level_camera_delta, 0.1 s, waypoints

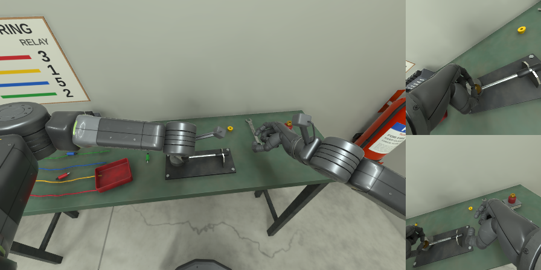R 152 397 360, -71 64 28, 37 0 93, 15, tips 17 26 106, 17 68 108, 6 44 74, -10 40 66, -22 39 60. L -65 478 362, 0 100 0, 29 0 -96, 2, tips 18 -35 106, 18 -59 107, 7 -45 63, -10 -43 56, -22 -42 51. Head 2 45. Camera 1404, 0 72 69, 100 0 0

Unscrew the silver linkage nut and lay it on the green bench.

R500500500500500501500t500500500i500500500m500500499r500500499l500500500 L501501500500502500498t500494497i501506497m500500500r500500500l500500500 E500500
